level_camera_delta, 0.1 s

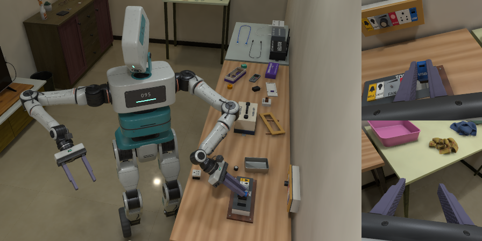R -428 1103 1076, 50 54 -68, -80 0 -60, 70. L 260 1214 1119, 77 58 -26, -32 1 -95, 20. Base. Camera 1339, -1 59 81, 100 2 0

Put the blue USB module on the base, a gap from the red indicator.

R500500500500500500500 L501516490499491500481 B500500500
